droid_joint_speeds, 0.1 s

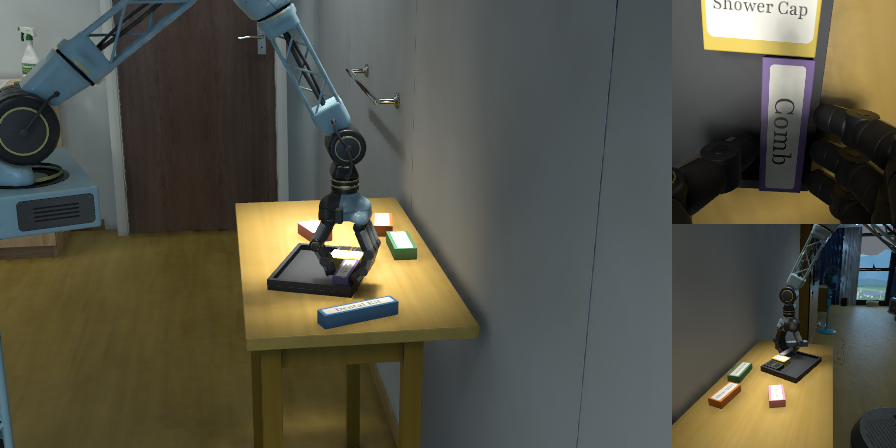R joints 4 47 -7 106 11 28 20, 697 -103 51, 0 0 -100, 78 -63 0, 41, tips 0 -34 176, 30 31 179, 0 31 178, -30 31 178. Torso joints 570. Camera -148 -1823 780, 41 86 -31, 90 -43 0

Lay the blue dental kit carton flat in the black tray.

[-0.01, -0.05, -0.01, 0.01, -0.01, 0.04, 0.01, 0.73, 0.000, 0.000, 0.000, 0.000, 0.000, 0.000, 0.000, 0.000, 0.000, 0.000, 0.000, 0.000, 0.001]
